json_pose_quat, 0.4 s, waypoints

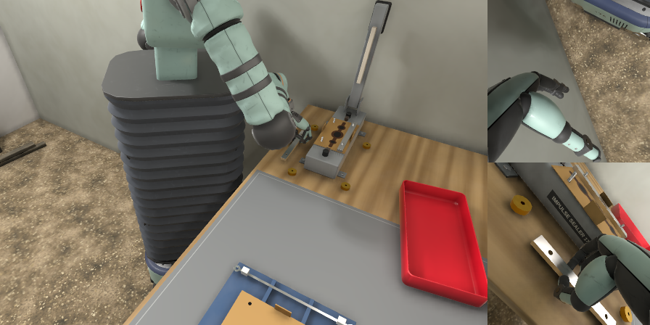R 326 -121 765, -1 -1 -100, 82 -57 0, 2, tips 15 28 91, 15 52 92, 5 34 54. L -102 383 500, -68 30 -67, -70 0 71, 81, tips 13 10 103, 18 -89 104, 3 -89 105. Base. Camera -2 -906 1366, 15 75 -64, 98 -17 3
{"right": {"position": [0.326, -0.121, 0.765], "rotation": [0.002, 0.886, 0.465, -0.007], "gripper": 0.002, "thumb": [0.015, 0.028, 0.091], "index": [0.015, 0.052, 0.092], "middle": [0.005, 0.034, 0.054]}, "left": {"position": [-0.102, 0.383, 0.500], "rotation": [0.171, 0.604, -0.684, -0.371], "gripper": 0.081, "thumb": [0.013, 0.010, 0.103], "index": [0.018, -0.089, 0.104], "middle": [0.003, -0.089, 0.105]}, "base": [0.000, 0.000, 0.000]}

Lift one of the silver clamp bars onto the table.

{"right": {"position": [0.326, -0.121, 0.759], "rotation": [0.001, 0.885, 0.465, -0.006], "gripper": 0.000, "thumb": [0.019, 0.053, 0.071], "index": [0.021, 0.026, 0.071]}}
